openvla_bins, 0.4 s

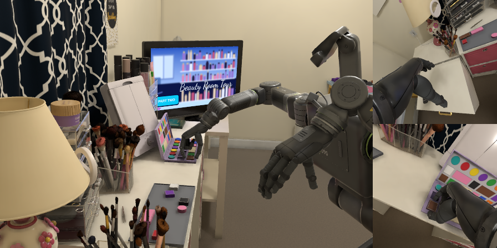R 16 128 1527, -4 100 7, -99 -5 9, 21, tips 15 22 124, 15 72 126, 6 43 74, -10 41 63, -21 39 59. L 217 133 793, -2 96 28, 97 -4 24, 96, tips 15 12 123, 21 -106 124, 4 -106 125, -13 -107 122, -28 -104 102. Camera 568, 3 -96 -28

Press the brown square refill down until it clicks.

133 117 124 128 128 128 56 128 128 128 128 128 128 128 128 128 128 127 130 128 128 128 128 128 128 128 128 128 255 128 128 128 128 128 128 128 128 128 128 128 128 128 128 128
